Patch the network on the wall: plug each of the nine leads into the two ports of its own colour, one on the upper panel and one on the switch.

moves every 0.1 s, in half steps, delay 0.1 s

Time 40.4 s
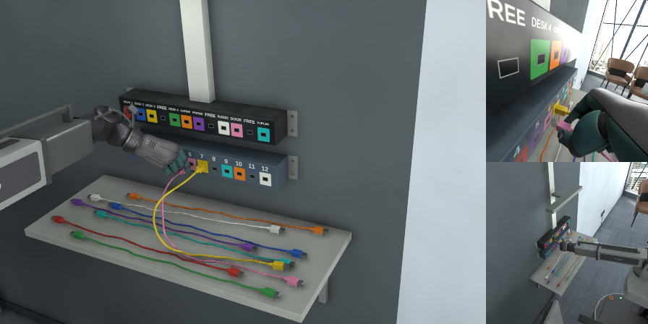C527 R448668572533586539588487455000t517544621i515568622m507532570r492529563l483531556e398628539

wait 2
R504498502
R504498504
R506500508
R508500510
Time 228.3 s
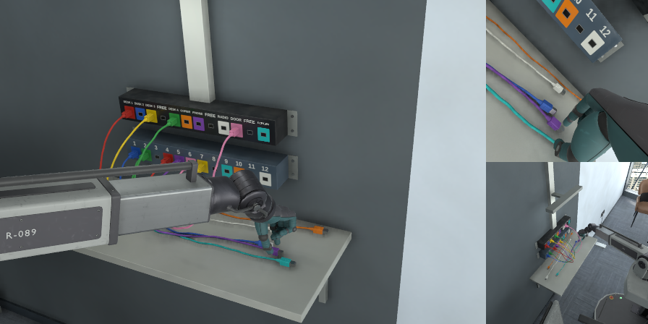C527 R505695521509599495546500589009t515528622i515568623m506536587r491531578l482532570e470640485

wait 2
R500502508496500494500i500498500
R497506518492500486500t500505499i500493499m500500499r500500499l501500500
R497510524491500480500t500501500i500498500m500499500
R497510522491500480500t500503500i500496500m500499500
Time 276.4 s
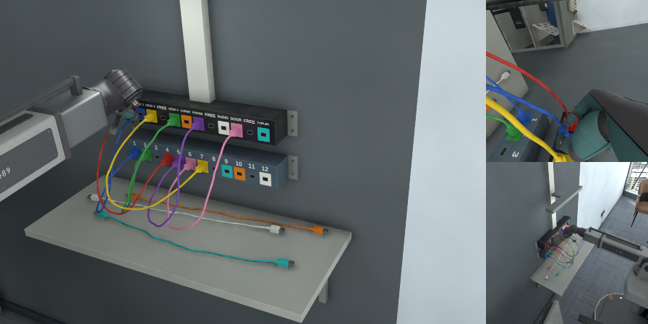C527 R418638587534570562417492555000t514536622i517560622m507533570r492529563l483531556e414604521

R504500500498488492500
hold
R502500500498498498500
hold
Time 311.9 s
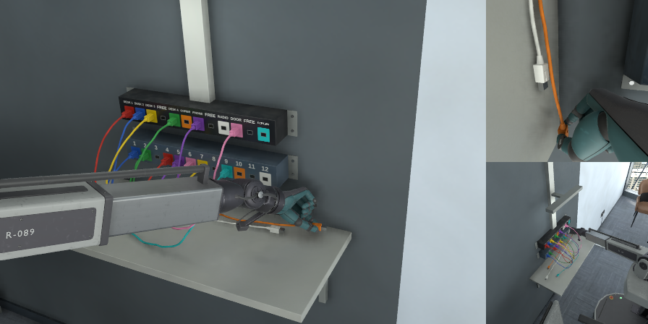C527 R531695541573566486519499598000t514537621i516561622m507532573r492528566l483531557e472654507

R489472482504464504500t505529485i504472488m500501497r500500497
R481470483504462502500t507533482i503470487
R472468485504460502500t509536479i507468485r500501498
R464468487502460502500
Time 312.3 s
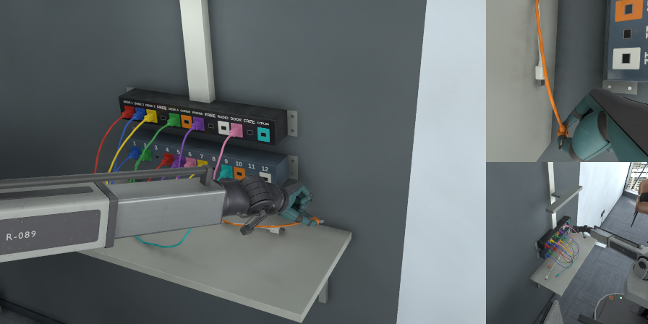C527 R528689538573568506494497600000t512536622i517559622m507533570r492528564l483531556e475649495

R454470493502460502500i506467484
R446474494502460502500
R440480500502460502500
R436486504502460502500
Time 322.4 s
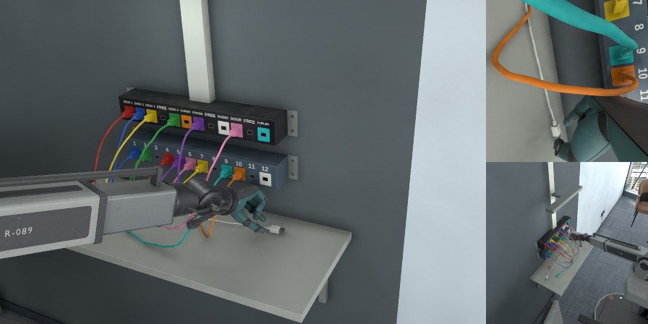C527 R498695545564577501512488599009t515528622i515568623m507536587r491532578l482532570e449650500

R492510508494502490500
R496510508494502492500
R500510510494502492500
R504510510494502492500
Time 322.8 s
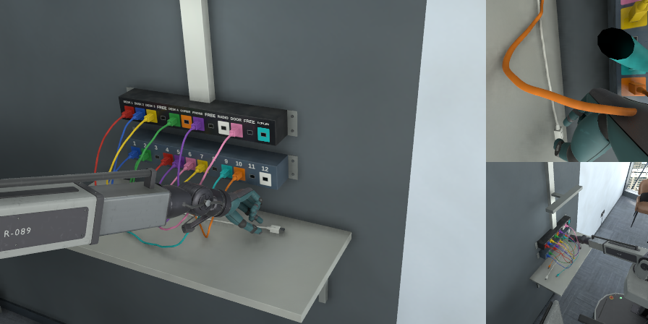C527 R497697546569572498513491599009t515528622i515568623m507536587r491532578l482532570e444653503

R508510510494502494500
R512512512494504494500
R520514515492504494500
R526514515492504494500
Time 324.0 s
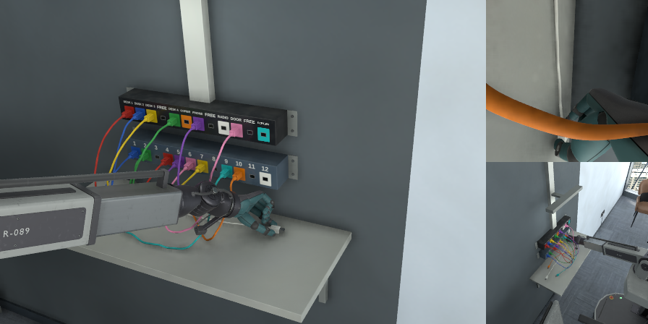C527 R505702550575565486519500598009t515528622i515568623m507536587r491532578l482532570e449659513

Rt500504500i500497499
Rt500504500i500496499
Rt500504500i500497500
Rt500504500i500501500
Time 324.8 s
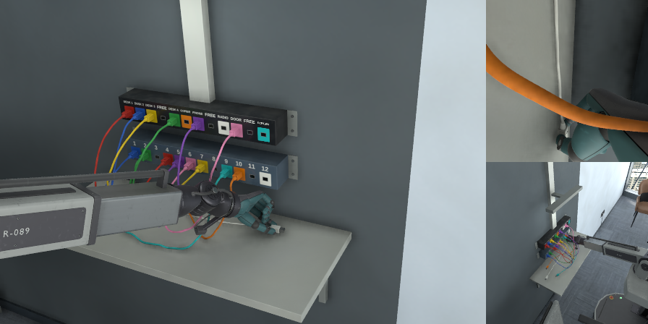C527 R505702550574565486519500598000t515536622i515565623m507536587r491532578l482532570e449659513

Rt501504498i501496499m500500499
Rt502512495i502488498m500499496r500499496l501500498
Rt503520490i503480494m500498496l502499496
Rt503520490i503478493m500498496r500499496
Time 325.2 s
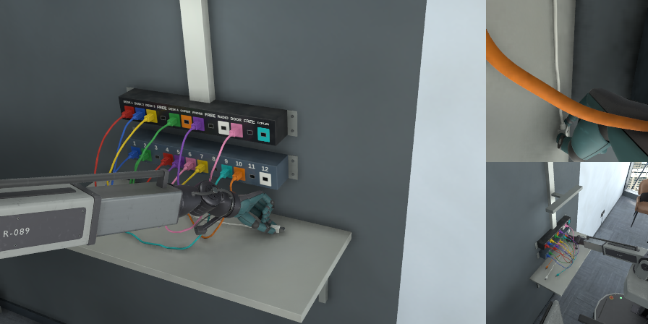C527 R505702550574565486519500598000t515538621i516563622m507536585r491531577l482532569e449659513

Rt503520491i504478493m500498496r500499496l502499496
Rm500498496r500499496l501499496
Rm500499496r500499496l501499496
Rm500499496r500499496l501499496
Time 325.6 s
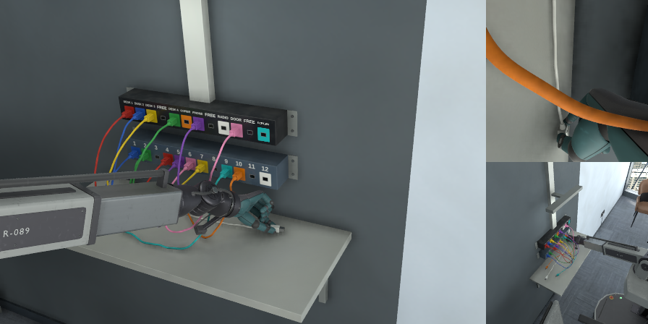C527 R505702550575565486519500598000t515538621i518562622m507534580r492530573l483530563e449659513

Rm500499496r500499496l501500497
Rt504520491m500499496r500499496
Rt505520491m500499496r500499496l500501498
Rm500499496r500499496
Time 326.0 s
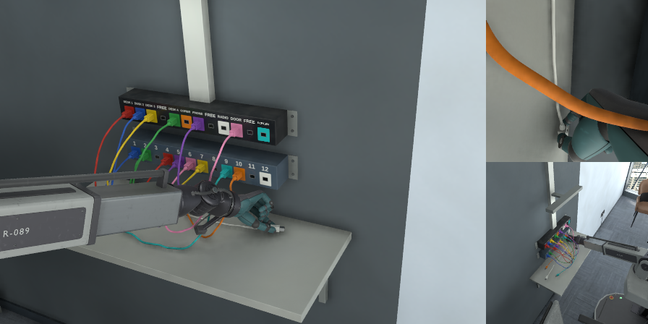C527 R505702550575565486519499598000t514538621i519562622m507533576r492529569l484530560e449659513

hold
Rm500500497r500500496l500501499
R502504500498498502500t506526486i502472489
R504504494500492504500t507532481i504466484m500501498
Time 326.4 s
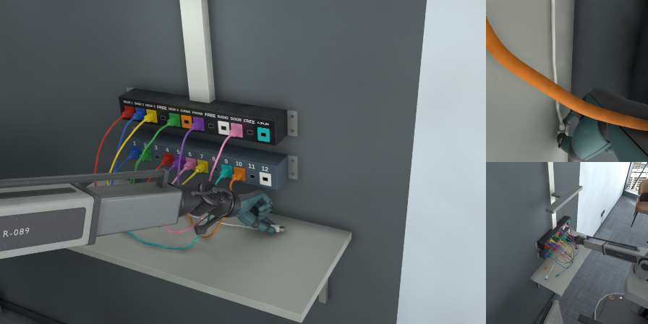C527 R505702550575565486519500598000t515538621i519562622m507532572r492528566l483531557e449659513

R506504486502484506500i504465484r500501498
R509502482506480506500t508533481
R511500480506480506500
R511498478506478506500
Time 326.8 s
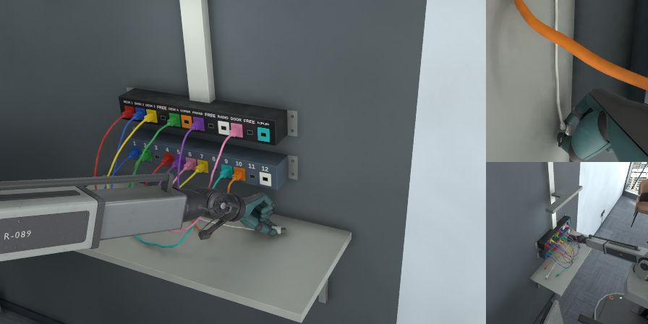C527 R506702548573568496508498600000t515539621i516562622m507533570r492529564l483531557e452659507

R513496476508474506500
R511492478510470504500
R509484480512466504500
R505476480510464504500
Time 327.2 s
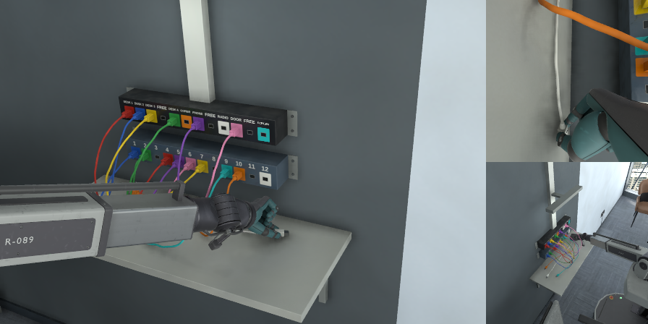C527 R508701544570570513489492599000t516539621i516562622m507533570r492529564l483531557e459658497

R497464482508464502500
R488452486506464500500
R478434489504464496500
R470418493500464494500
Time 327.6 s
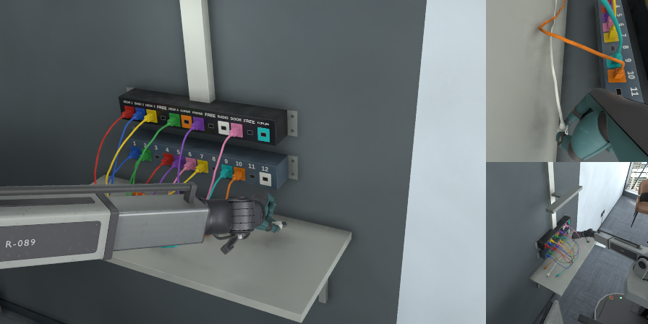C527 R506692541563569535464487592000t517538621i516562622m507533570r492529564l483531557e466653487

R470414489496464492500
R476420485492464492500
R489436484492464494500
R497452484492464496500
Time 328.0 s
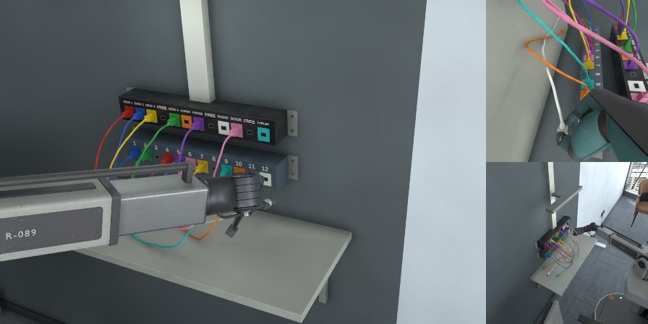C527 R500675539557567548441493580000t517539621i516562622m507533570r492529564l483531557e468639482

R498468492494464496500t504532481
R496478500494464496500
R494486512494464498500
R491490522496464498500
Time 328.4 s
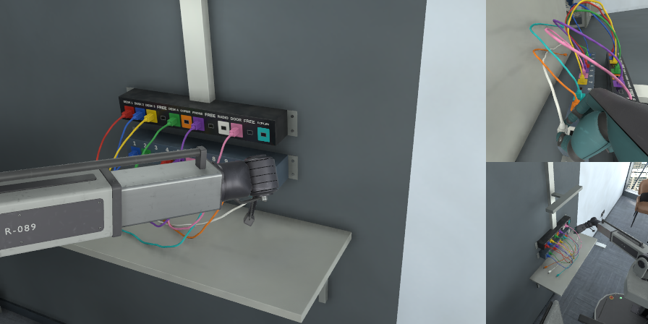C527 R499669537546567559422498563000t516539621i516562622m507533570r492529564l483531557e476631481

R495496532498472498500
R499498534498480500500
R499500524498490500500
hold
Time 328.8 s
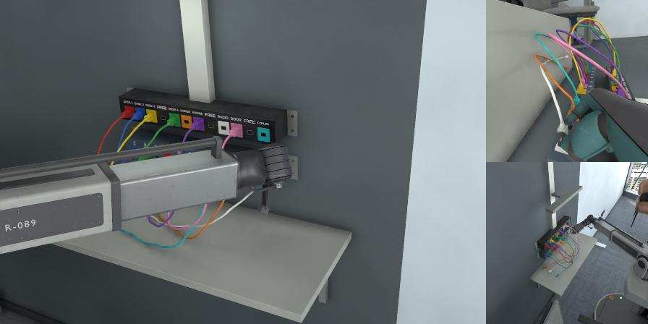C527 R498668544535568565412500547000t516539621i516562622m507533570r492529564l483531557e484629488

hold
hold
hold
hold
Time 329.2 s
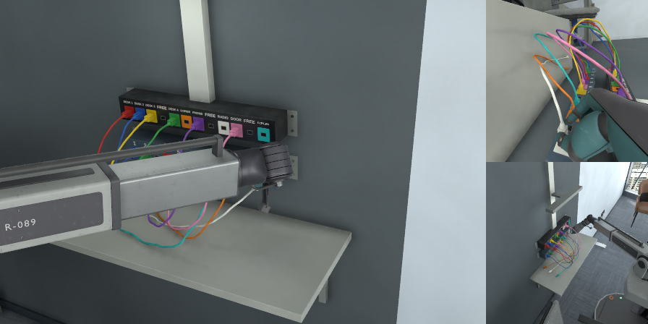C527 R497668544535568565412500547000t516539621i516562622m507533570r492529564l483531557e484629489

hold
hold
hold
hold
hold
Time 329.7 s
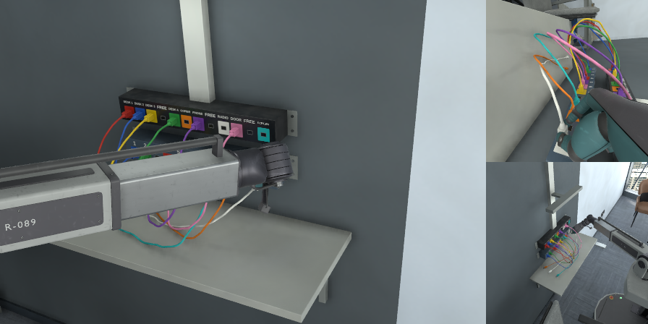C527 R497668544535568565412500547000t516539621i516562622m507533570r492529564l483531557e484629489

R506500502500492502500
R510500504500484502500
R510500504500482502500
R508500504500484500500
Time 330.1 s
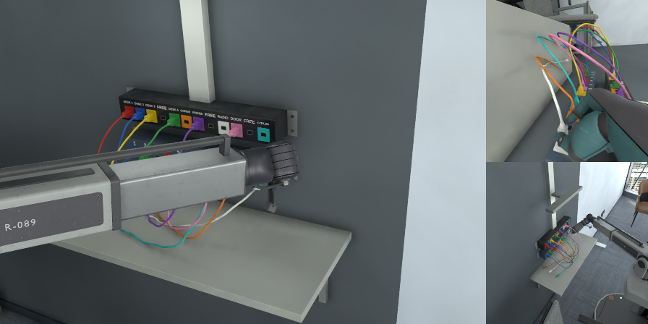C527 R498668545530568567409500541000t516539621i516562622m507533570r492529564l483531557e487629490

R506500508
R506500510
R506500510
R506500510
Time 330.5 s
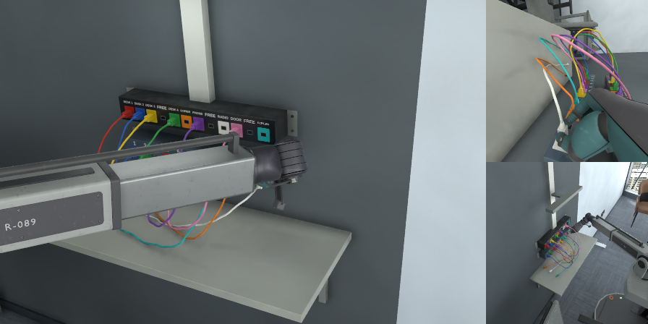C527 R499668546526568569407500536000t516539621i516562622m507533570r492529564l483531557e491629492

R506500510
R504500510
R504500508
hold
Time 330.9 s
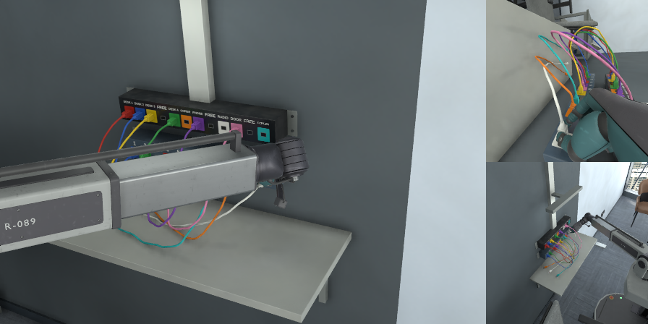C527 R500667548526568569407500536000t517539621i516562622m507533570r492529564l483531557e492629494

Rt504531482i507464483
hold
R502502504
R504502508498506498500
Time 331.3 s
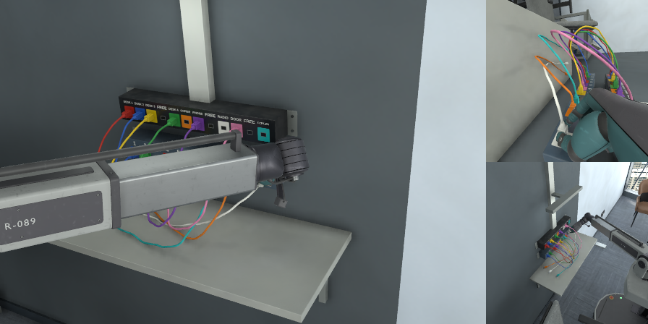C527 R500667548526568569407500536000t516539621i516562622m507533570r492529564l483531557e493629494

R508502512496512494500
R510502514496506492500
R514504514498496494500
R517504519498492494500
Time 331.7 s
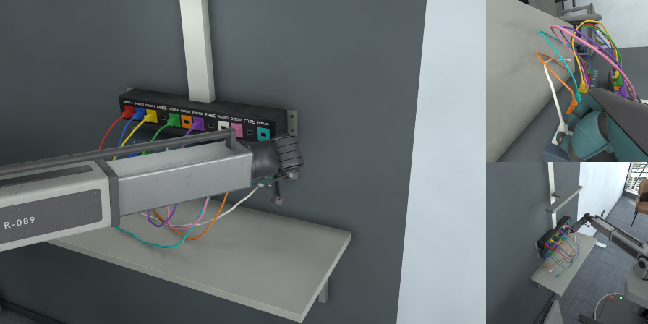C527 R501668549531568566408504539000t517539621i516562622m507533570r492529564l483531557e490628495

R517504519498492496500
R513504516
R514504514500500498500
hold
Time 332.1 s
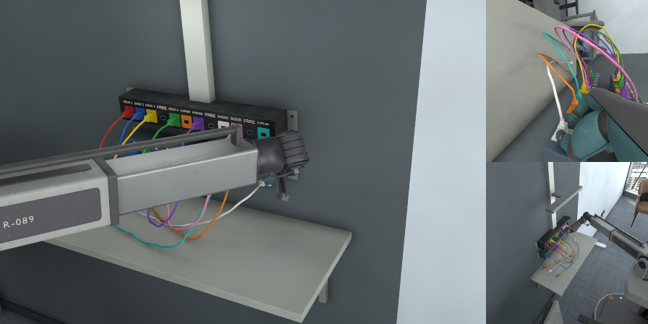C527 R502667550528569567406506534000t519541620i516563622m507533570r492529564l483531557e493628497

hold
R504504506502510502500
R498504500504518506500t500523488i505471489
R496504498504518508500t500508497i501490498
R498502500504516506500t501500500i500501500r500500501
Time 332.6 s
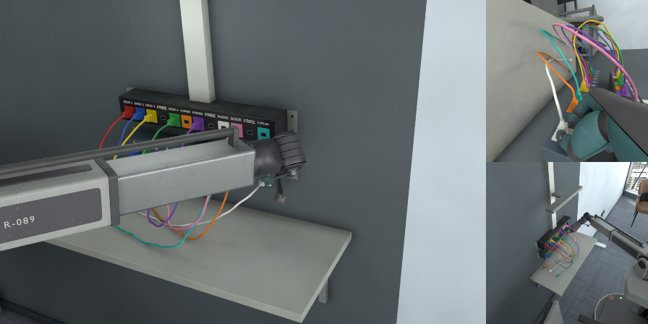C527 R502668550531568566408504539000t518540620i516563622m507533570r492529564l483531557e491628496

R498502500r500499500
R496500498502506502500t502500499i500501500r500500499
R490488486i500501500r500500499
R485470471t502501499i500502500
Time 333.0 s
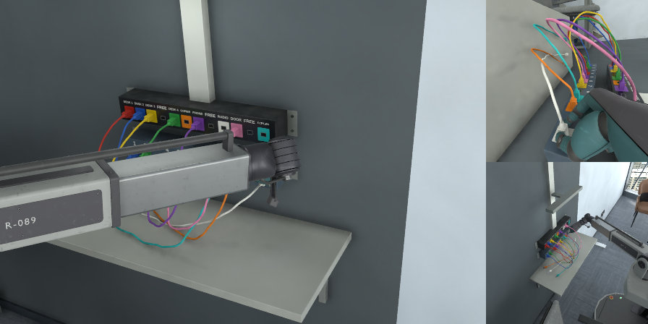C527 R501668549534568565411500546000t518537621i516565623m507533570r492529565l483531557e488629494

R483440461500506506500
R483416461500512512500t500496500i500503500m500500503r500500503l500500502
R485402477499520520500t498492501m500500506r500499505l500500505
R482396493499524524500t497491501m500502511r499501509l500500509
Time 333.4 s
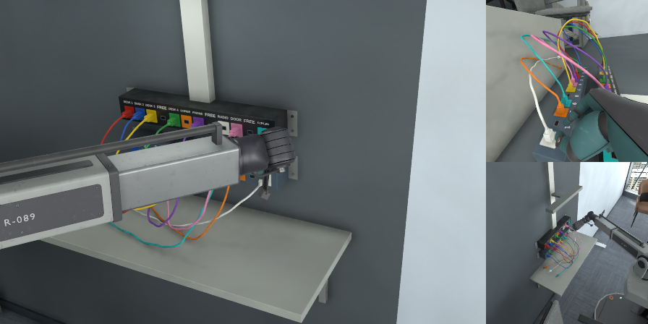C527 R498657542534569564414496550000t519537620i516567623m507533571r492529565l483531557e484620487

R470404509499528526500t497494501m500502507l500500505
R449420520499528526500t497496501i499499500m500501504l500500506
R425440532499528524500m500501503r500501503l500500505
R407460537497528522500r500501503
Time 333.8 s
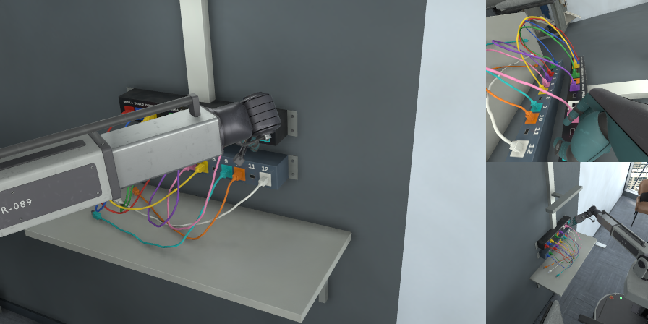C527 R491637542532576557427482566008t516529621i515569623m507534580r492530574l483531565e476604485

R397476541497526520500m499501503
R393486543497524518500m499501503r500501502l500501502
R394490545497522516500m500501503
R394494547497522516500m500501503
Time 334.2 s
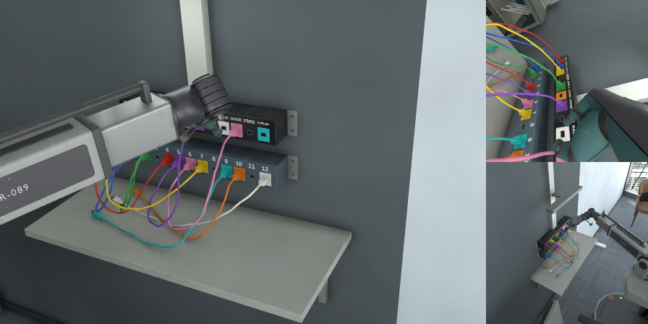C527 R470631550531582549444474579009t515527622i515568623m506535583r492531577l482531569e453599490

R396496547497522516500l500501501
R396496549497522516500l500501501
R396494549497520516500m500500501
R398494549497520516500
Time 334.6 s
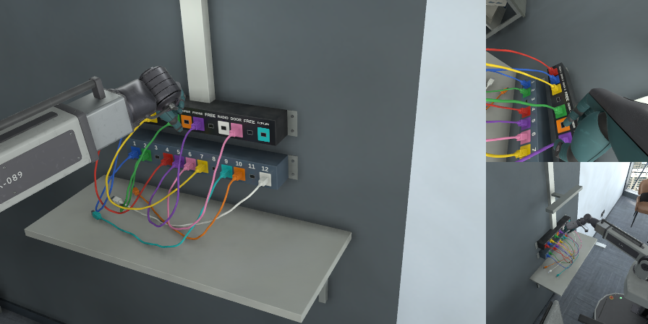C527 R448630560529586542461470587009t515527622i515568623m506536586r492531578l482532570e431597497

R396494549497522516500
R396496549497522516500
R398496549497522516500
R400498551497524516500
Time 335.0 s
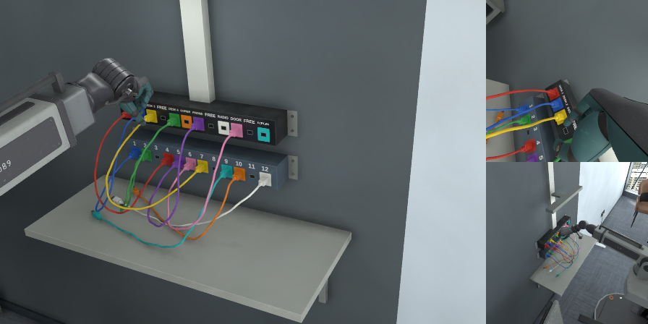C527 R426629570525590536478469593009t515527622i515568623m506536587r492531579l482532570e410596505

R398504549499526516500
R398512547501526516500
R403528543501528516500
R409546539502528514500
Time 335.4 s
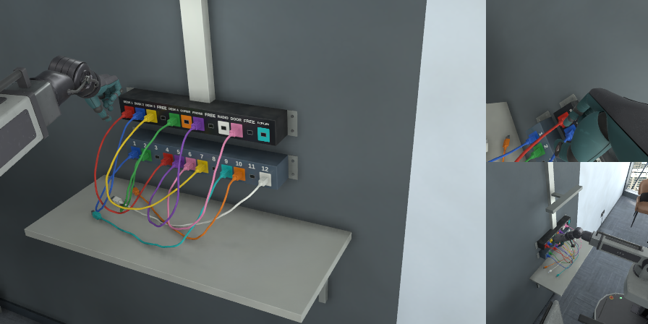C527 R404630580521593531499468595009t515527622i515568623m506536587r492531579l482532570e390596514

R417566531504528510500
R427578526504528508500
R435590520502528508500
R443596516502526506500
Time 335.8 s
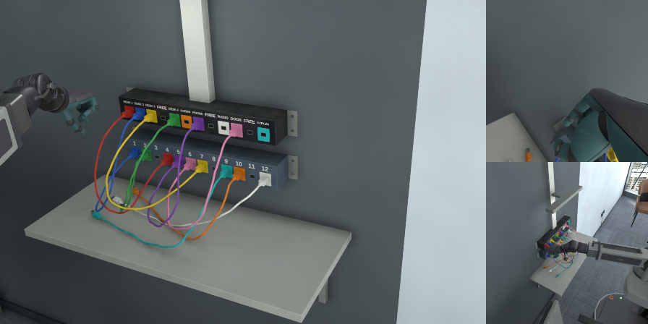C527 R386643587519594529521468592009t515527622i515568623m506536587r492531579l482532570e371606521

R454602510502524506500
R464606507502524508500
R476610501504522510500
R490610496506520512500
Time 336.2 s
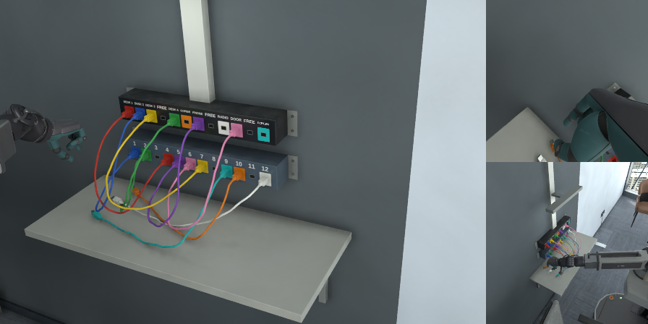C527 R375664589520594526538468587009t515527622i515568623m506536587r492531579l482532570e358623526

R519604485507516516500
R545592477507510520500
R569568470509504522500
R577542468509498522500
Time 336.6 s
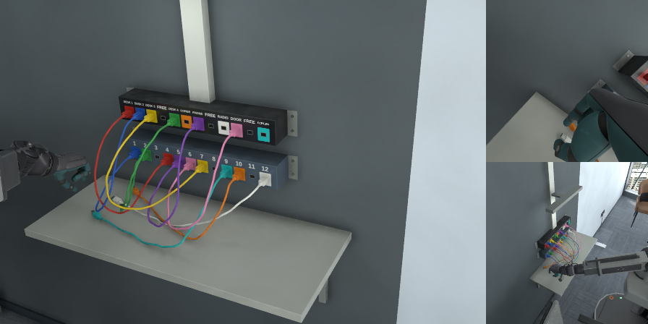C527 R377686587513595529551468580009t515527622i515568623m506536587r492531579l482532570e359641524

R563516474507496516500
R543506483506496510500
R522500493
hold
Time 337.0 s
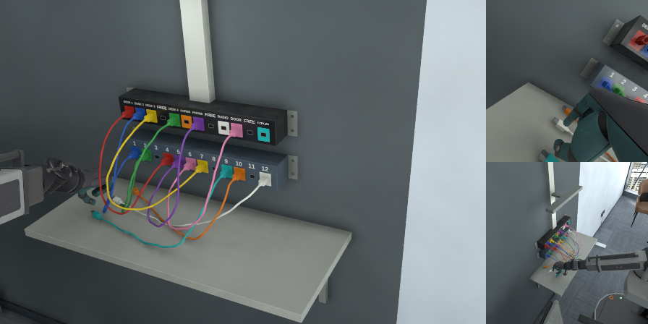C527 R389691582501594535553470579009t515527622i515568623m506536587r492531579l482532570e373646517

hold
hold
R500502498500502506500
R500504494500504514500
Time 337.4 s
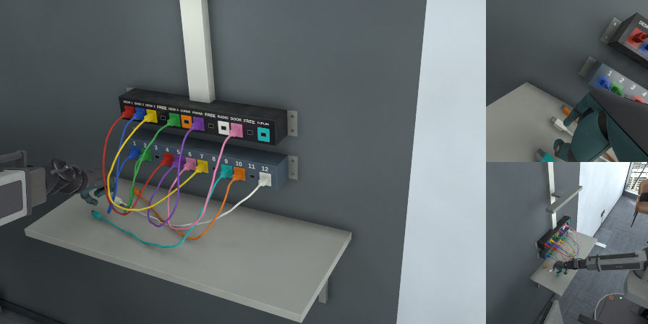C527 R390691581500594535553470579009t515527622i515568623m506536587r492531579l482532570e374646517

R502508490501506520500
R502510488503508524500
R502510488503508528500
R500510488501508528500
